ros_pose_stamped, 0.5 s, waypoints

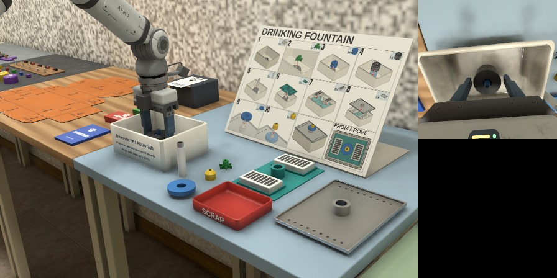R 633 252 45, -1 0 -100, 19 -98 -1, 72. Camera 150 -690 444, 52 77 -37, 82 -57 -6
pose: {position: {x: 0.6335, y: 0.2522, z: 0.0454}, orientation: {x: -0.995, y: -0.096, z: 0.003, w: 0.002}}
gripper: {position: 0.0724}

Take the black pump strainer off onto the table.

pose: {position: {x: 0.6339, y: 0.2522, z: 0.0450}, orientation: {x: -0.995, y: -0.098, z: 0.003, w: 0.003}}
gripper: {position: 0.0483}
